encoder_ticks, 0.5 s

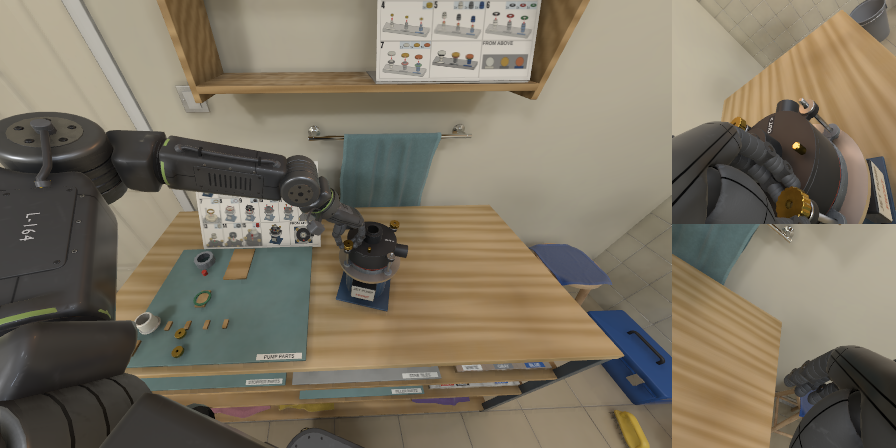R joints 27 105 -3 119 97 -71 29, 419 -385 383, 0 0 -100, 100 0 0, 81, tips 13 -10 103, 18 89 104, 3 90 105, -11 90 102, -24 88 86. L joints 117 49 -121 116 94 -39 12, 483 110 228, -1 3 -100, -59 81 3, 17, tips 13 -25 104, 20 -55 105, 5 -54 105, -8 -34 48, -18 -35 44. Torso joints 716. Base. Head 18 42. Camera 133 25 613, 71 23 -67, 31 -95 0
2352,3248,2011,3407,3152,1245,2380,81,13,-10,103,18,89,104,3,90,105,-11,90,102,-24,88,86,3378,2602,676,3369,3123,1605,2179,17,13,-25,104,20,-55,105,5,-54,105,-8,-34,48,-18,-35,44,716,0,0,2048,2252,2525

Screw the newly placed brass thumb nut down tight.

2350,3248,2012,3408,3152,1245,2381,81,13,-10,103,18,89,104,3,90,105,-11,90,102,-24,88,86,3164,2493,906,3046,3558,1186,1151,1,14,-48,95,18,-44,102,4,-44,101,-9,-36,47,-18,-35,43,717,0,0,2048,2252,2525
